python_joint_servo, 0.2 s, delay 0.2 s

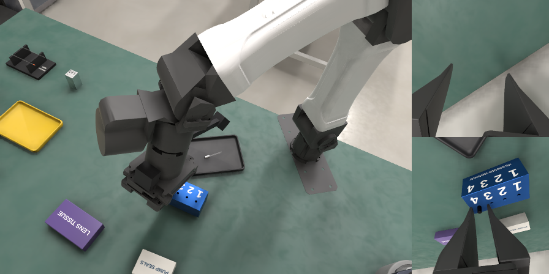R joints 10 4 116 45 80 -33, 362 -241 903, 22 21 -95, -70 71 -1, 20. L joints 11 26 73 83 87 12, 387 218 967, -5 -4 -100, -1 100 -4, 75. Camera 382 -18 1409, -17 -52 -84, -98 19 8
right.servo_j([0.176, 0.061, 2.026, 0.791, 1.401, -0.578])
right.gripper.move(0.020)
left.servo_j([0.195, 0.462, 1.279, 1.441, 1.526, 0.205])
left.gripper.move(0.075)

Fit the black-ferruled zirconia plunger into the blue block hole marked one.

right.servo_j([0.176, 0.061, 2.025, 0.792, 1.402, -0.578])
right.gripper.move(0.000)
